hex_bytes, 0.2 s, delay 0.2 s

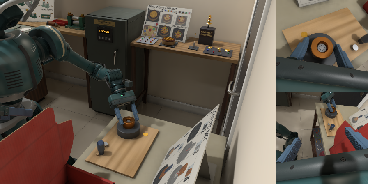R -353 436 602, 58 51 64, 81 -42 -40, 110. L -21 627 846, 34 65 -67, -89 -1 -46, 62. Camera 700, 1 50 87, 100 -3 0

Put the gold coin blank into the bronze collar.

8008007FF80080080000085D8007CA8008008006BC
